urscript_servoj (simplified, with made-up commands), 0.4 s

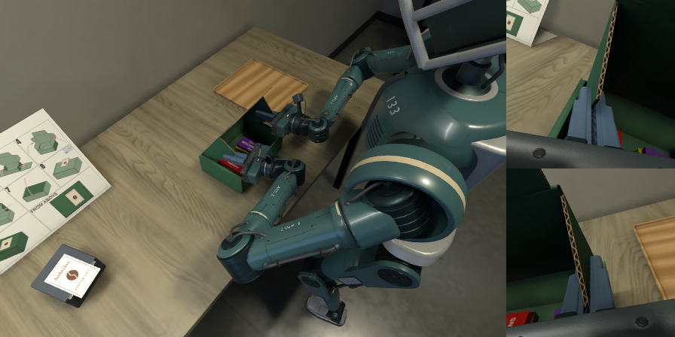R joints 49 31 -95 114 -34 -89 101, 490 -86 133, 99 -5 -16, -5 -100 -6, 3. L joints 54 34 -101 116 -31 -93 107, 485 117 130, 98 9 -16, 10 -99 7, 2. Torso joints 430. Base. Camera 123 562 863, 31 -49 -81, -86 -50 -2
right: servoj([0.8484, 0.5400, -1.6495, 1.9815, -0.5944, -1.5457, 1.7643])
right: rq_move(249)
left: servoj([0.9394, 0.5967, -1.7663, 2.0184, -0.5482, -1.6151, 1.8739])
left: rq_move(250)
set_torso([0.430])
set_base([0.000, 0.000, 0.0000])

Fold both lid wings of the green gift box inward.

right: servoj([0.8141, 0.5360, -1.6708, 1.9438, -0.6971, -1.5312, 1.8385])
right: rq_move(255)
left: servoj([0.9079, 0.5776, -1.7974, 1.9620, -0.6431, -1.6323, 1.9052])
left: rq_move(255)
set_base([0.000, 0.000, 0.0003])
